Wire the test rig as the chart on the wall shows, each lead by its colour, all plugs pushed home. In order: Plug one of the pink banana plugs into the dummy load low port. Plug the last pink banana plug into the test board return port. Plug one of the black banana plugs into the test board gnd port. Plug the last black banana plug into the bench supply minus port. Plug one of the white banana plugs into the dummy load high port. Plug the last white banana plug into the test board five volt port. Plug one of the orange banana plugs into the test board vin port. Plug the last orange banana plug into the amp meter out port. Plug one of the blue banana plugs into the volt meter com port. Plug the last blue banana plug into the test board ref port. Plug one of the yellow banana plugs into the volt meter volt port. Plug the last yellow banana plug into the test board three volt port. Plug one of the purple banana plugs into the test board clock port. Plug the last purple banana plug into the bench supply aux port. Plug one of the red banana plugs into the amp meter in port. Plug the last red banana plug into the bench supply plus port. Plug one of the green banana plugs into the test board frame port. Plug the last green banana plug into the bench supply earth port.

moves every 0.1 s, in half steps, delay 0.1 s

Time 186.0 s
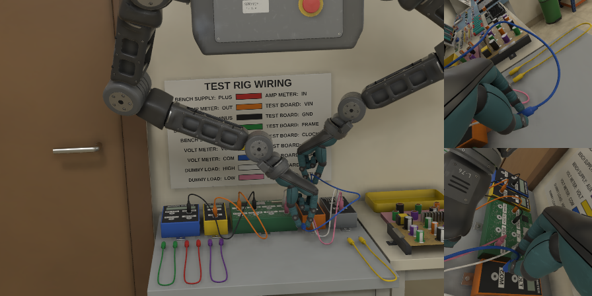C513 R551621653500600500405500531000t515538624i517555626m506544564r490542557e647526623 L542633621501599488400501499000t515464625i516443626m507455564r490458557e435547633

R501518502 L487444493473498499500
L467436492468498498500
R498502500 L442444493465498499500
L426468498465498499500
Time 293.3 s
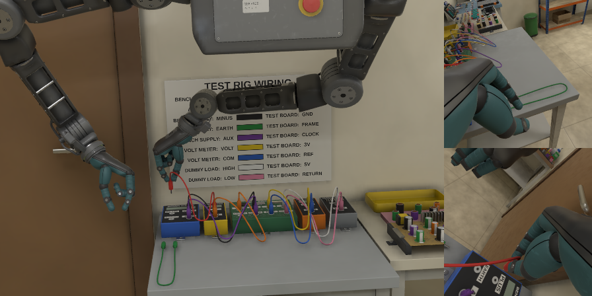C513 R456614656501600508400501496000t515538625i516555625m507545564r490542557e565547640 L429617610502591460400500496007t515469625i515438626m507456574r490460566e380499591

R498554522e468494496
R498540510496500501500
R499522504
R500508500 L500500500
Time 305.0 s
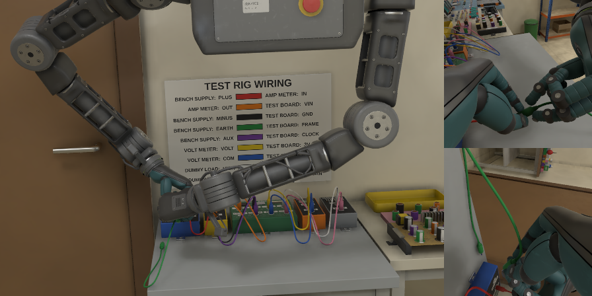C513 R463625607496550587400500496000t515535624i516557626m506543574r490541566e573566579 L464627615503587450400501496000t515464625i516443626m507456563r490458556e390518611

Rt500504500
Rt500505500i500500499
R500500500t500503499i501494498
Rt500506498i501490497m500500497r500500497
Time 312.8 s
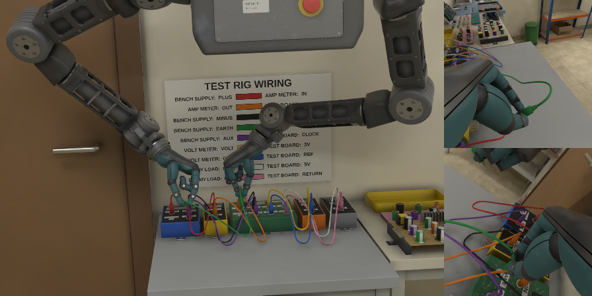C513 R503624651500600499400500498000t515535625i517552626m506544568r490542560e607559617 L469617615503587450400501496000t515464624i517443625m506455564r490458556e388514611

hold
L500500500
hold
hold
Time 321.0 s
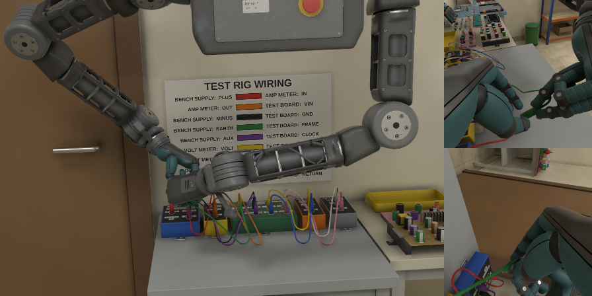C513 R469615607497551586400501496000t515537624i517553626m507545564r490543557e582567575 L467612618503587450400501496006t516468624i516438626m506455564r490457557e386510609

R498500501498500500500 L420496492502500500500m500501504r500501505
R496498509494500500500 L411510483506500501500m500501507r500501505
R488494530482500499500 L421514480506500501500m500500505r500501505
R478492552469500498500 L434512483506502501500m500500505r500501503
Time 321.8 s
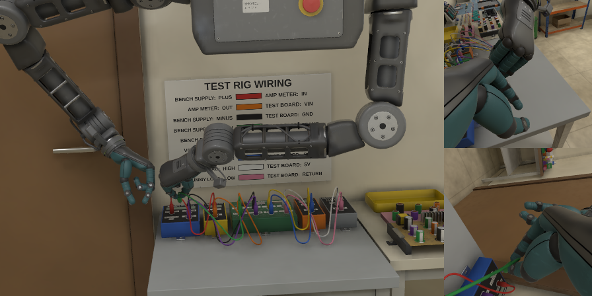C513 R463613622497576565400500496000t515537624i517553626m507545564r490543557e577567583 L438615612501590457400500496006t515468624i515438626m507457574r490460566e380501594

R477490556463500499500e471500571 L450510487504500501500
R479492550467500500500e477494583 L457506489504500501500
R481494551467500500500e477488591 L475504494
R477494556465500499500e474482594 L488502497
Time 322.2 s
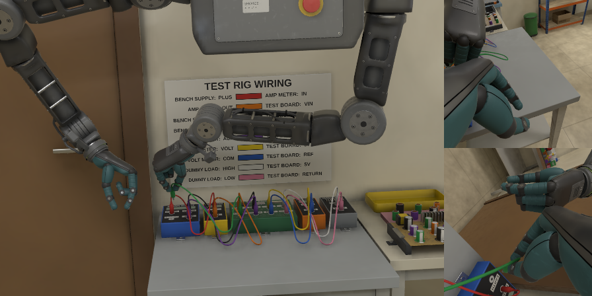C513 R458612633498590544400500495000t515537624i517553626m507545564r490543557e571566600 L429617610501591459400499496006t515468624i515438626m507457574r490460566e380499591

R476494560461500498500e472472602
R476500562459500498500e468462607
R478514560459502498500e470456602
R482530553461502500500e469454587
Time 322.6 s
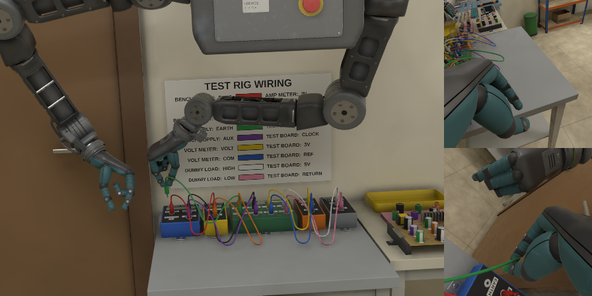C513 R452614646500599514400501496000t515537624i517553626m507545564r490543557e565559621 L429617610501591459400499496006t515468624i515438626m507457574r490460566e380499591

R493546535467500500500e477458566 L500500500
R505554522477500500500e486468546
R520544511487500501500e506480533
R528524505e522490526
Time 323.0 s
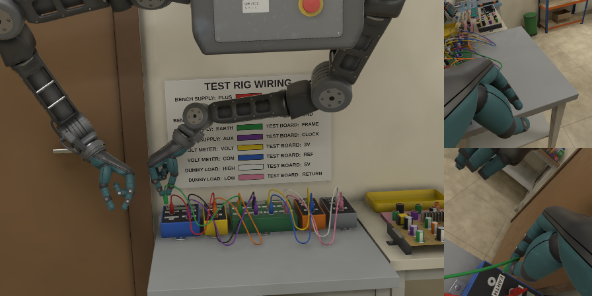C513 R454624650500600500400500495000t515537624i517553626m507545564r490543557e562552632 L429617610501591459400499496006t515468624i515438626m507457574r490460566e380499591

R520510501e521496516
hold
hold
hold
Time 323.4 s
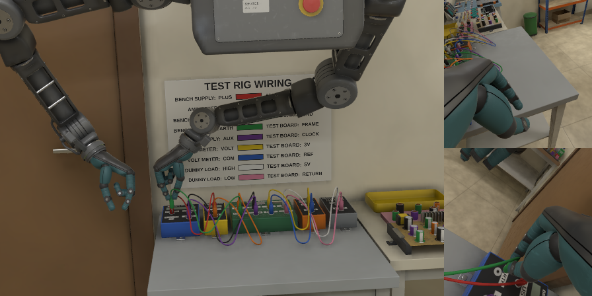C513 R456624649500600500400500495000t515537624i517553626m507545564r490543557e564551634 L429617610501591459400499496006t515468624i515438626m507457574r490460566e380499591

hold
hold
R500500500
hold
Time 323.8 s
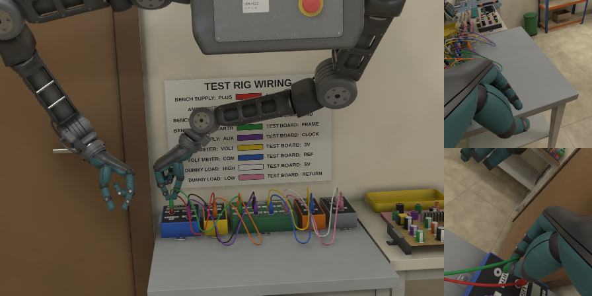C513 R456624649500600500400500495000t515537624i517553626m507545564r490543557e564551634 L429617610501591459400499496006t515468624i515438626m507457574r490460566e380499591

hold
R501508496496502501500
R500514494491502502500
R497518495
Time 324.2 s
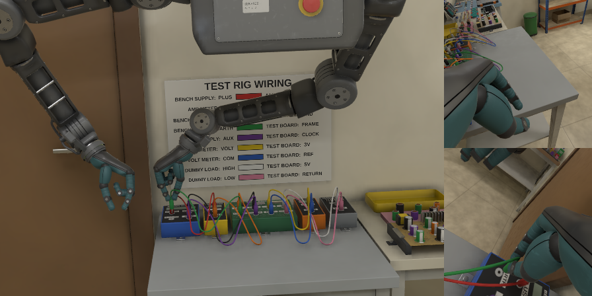C513 R456626649499600497400499496000t515537624i517553626m507545564r490543557e564552634 L429617610501591459400499496006t515468624i515438626m507457574r490460566e380499591

R496516501
R495514503
R497512503
R498508501
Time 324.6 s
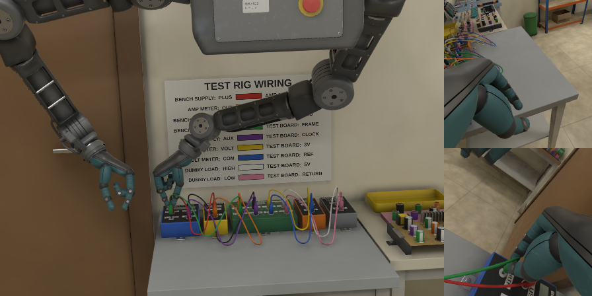C513 R455629649499600496400499496000t515537624i517553626m507545564r490543557e561551633 L429617610501591459400499496006t515468624i515438626m507457574r490460566e380499591

hold
hold
hold
hold
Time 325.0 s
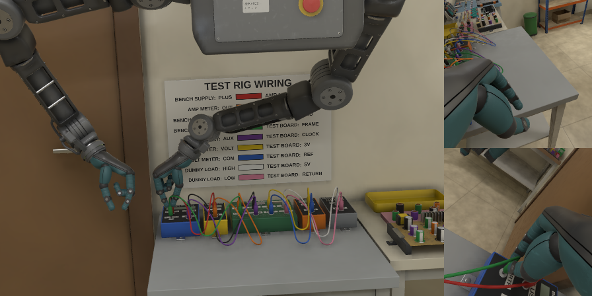C513 R455629649499600496400499496000t515537624i517553626m507545564r490543557e561551632 L429617610501591459400499496006t515468624i515438626m507457574r490460566e380499591

hold
R504512501
R508522500
R511526499
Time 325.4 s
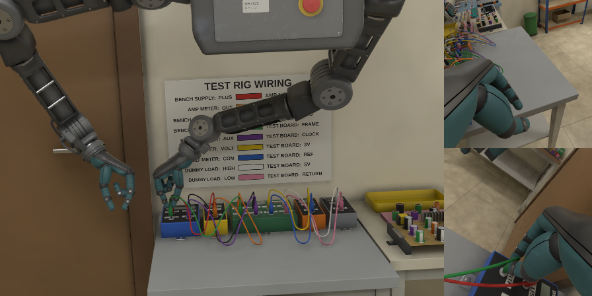C513 R455631649499600496400499496000t515537624i517553626m507545564r490543557e561552632 L429617610501591459400499496006t515468624i515438626m507457574r490460566e380499591

R509526498
R511530499
R509528498
R513528497
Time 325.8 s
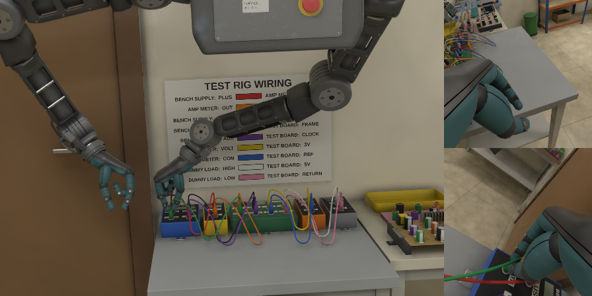C513 R455633649498600496400498496000t515536624i517552626m507545564r490543557e560552631 L429617610501591459400499496006t515468624i515438626m507457574r490460566e380499591

hold
hold
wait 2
R507512498t501509498i501492498m500500501r500500501 Lt500507500i500493500
R502500499t501503499i500499499m500499503r500499503 Lt500510500i500490500
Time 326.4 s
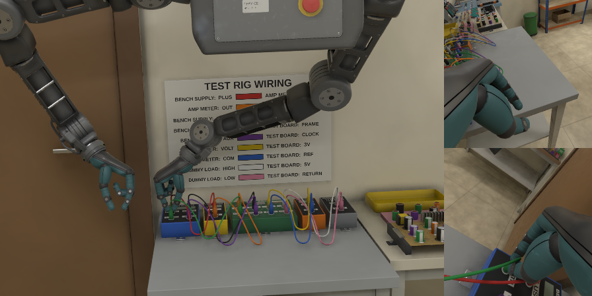C513 R455633649498600496400498496000t515536624i517552626m507545564r490543557e560552631 L429617610501591459400499496006t515469624i515438626m507457574r490460566e380499591

R500498498t500492500i498511500m500500506r500499505
R500494500t500487500i497521500m500500506r500499505 L500498500
R498472501t500486500i498519499m500500506r500499506 L499492498
R497446503t500492500i499510499m500499504e519488523 L495486497
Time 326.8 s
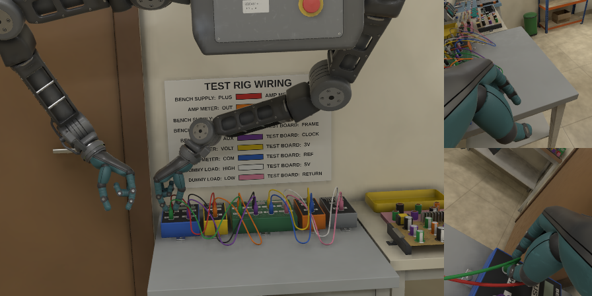C513 R455631649499600496400499496014t515527624i515567626m507544571r490541562e561552632 L429617610501591459400499496020t515478624i515428626m507457574r490460566e379498591

R500422498i500502500m500500502e530478543 L491478494
R504412483m500500501e537480542 L489474493
R510418455506498500500i500499500 L490472491
R513432427515498500500 L490472489
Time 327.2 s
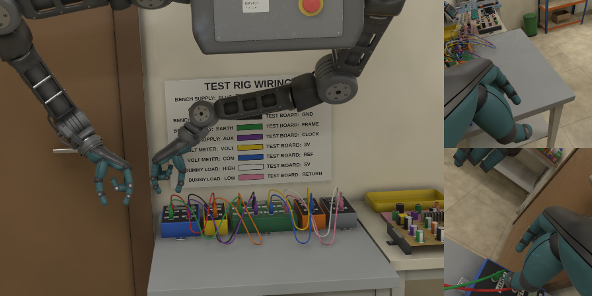C513 R456615647499600497400499496022t515521624i515573626m507544574r490541566e568549639 L427612609501591459400499496021t515478624i515428626m507457574r490460566e379494586

R517446411521500499500e532526473 L490472489
R518456406523500498500e524532463 L488472491
R519460402525500498500 L490472489
R519460404525498498500 L490472491
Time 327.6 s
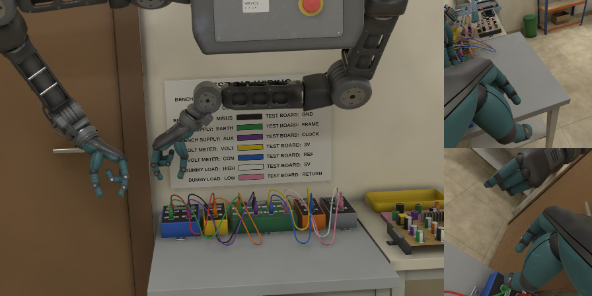C513 R459604629499599513400500496021t515521624i515572625m507543574r490541566e574554633 L425606607501591459400499496021t515478624i515428626m507457574r490460566e378490581

R518460406525498498500 L490472491
R515462411523500500500 L490474491
R513470427518500501500 L491478494
R510478447515500500500e491514469 L495484497
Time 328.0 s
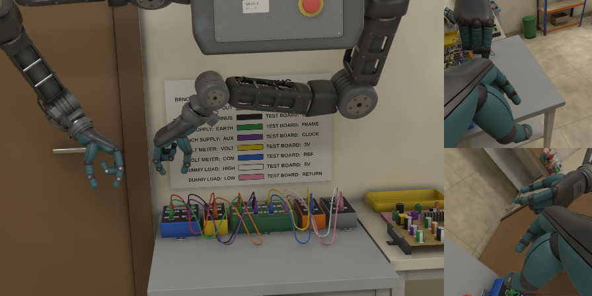C513 R463595611499596529400501496021t515521624i515572625m507543574r490541566e573558626 L423600605501591459400499496021t515478624i515428626m507457574r490460566e379486577

R505488472e494510476 L498492500
hold
hold
hold
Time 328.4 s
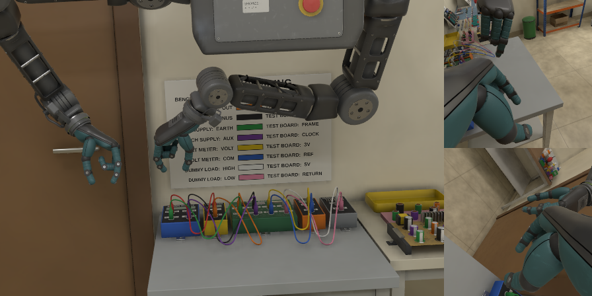C513 R464593606500594534400501496021t515521624i515572625m507543574r490541566e572559623 L422598604501591459400499496021t515478624i515428626m507457574r490460566e379485576

hold
hold
hold
hold
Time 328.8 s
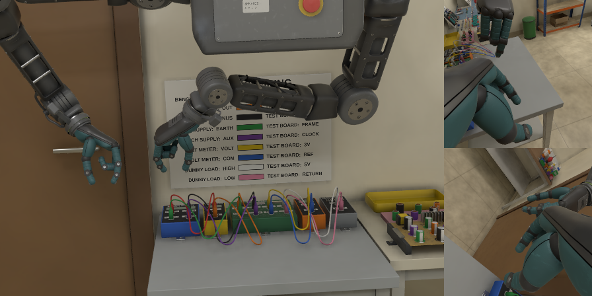C513 R464593606500594534400501496021t515521624i515572625m507543574r490541566e572559623 L422598604501591459400499496021t515478624i515428626m507457574r490460566e379485576

hold
hold
hold
hold
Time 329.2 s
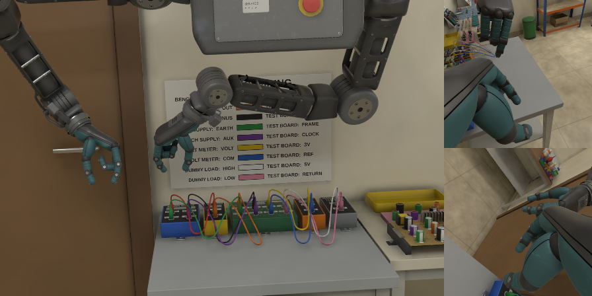C513 R464593606500594534400501496021t515521624i515572625m507543574r490541566e572559623 L422598604501591459400499496021t515478624i515428626m507457574r490460566e379485576

done
